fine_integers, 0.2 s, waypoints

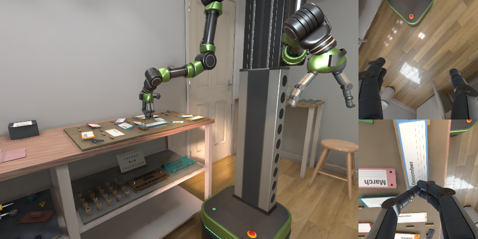R 473 -372 83, 4 -1 -100, -1 100 -1, 0, tips 0 -3 145, 12 6 146, -12 6 146. L 322 391 214, 0 0 -100, -58 82 0, 126, tips 0 75 145, 12 -74 147, -12 -74 147. Base. Camera 988 534 295, -62 -75 -22, -77 64 -3
47295,-37242,8259,-120,31000,-153,0,0,-327,14502,1152,600,14647,-1151,645,14613,32188,39137,21365,-9544,29931,34,12610,0,7518,14543,1152,-7409,14653,-1151,-7409,14653,0,0,0

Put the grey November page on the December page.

47337,-37265,8405,9,31398,-125,0,0,-187,14458,1152,443,14604,-1151,506,14568,32148,39144,21371,-9544,29931,31,12610,0,7519,14542,1151,-7410,14652,-1152,-7410,14652,1,3,-1
